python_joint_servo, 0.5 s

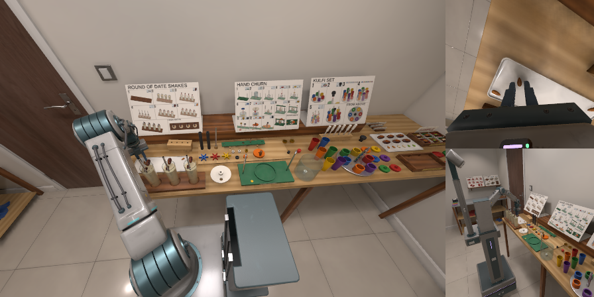R joints 59 56 -6 75 6 54 -8, 337 -542 34, -4 6 -100, -86 -52 0, 18. Torso joints 524. Base. Head -95 47. Camera -83 70 736, -6 -69 -73, -100 8 0
arm.servo_j([1.032, 0.978, -0.109, 1.308, 0.102, 0.937, -0.133])
arm.gripper.move(0.018)
torso.move(0.524)
base.move(0.000, 0.000, 0.000)
head.move(-1.654, 0.812)

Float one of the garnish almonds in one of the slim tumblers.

arm.servo_j([1.032, 1.006, -0.114, 1.305, 0.117, 0.912, -0.103])
head.move(-1.651, 0.812)
